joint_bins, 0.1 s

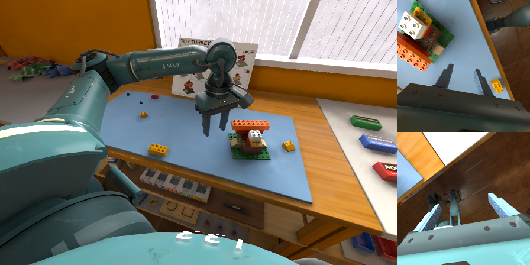R joints -9 130 33 103 -47 97 -149, 359 -319 300, 0 0 -100, 0 -100 0, 110. L joints 96 56 -84 114 -83 99 -55, 409 232 118, 1 0 -100, -91 41 0, 48. Torso joints 261. Base. Head 38 41. Camera 96 52 416, 59 46 -66, 61 -79 0

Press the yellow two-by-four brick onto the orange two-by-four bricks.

128 128 128 128 128 128 128 255 126 147 128 139 127 127 145 112 128 128 128 128 128 128
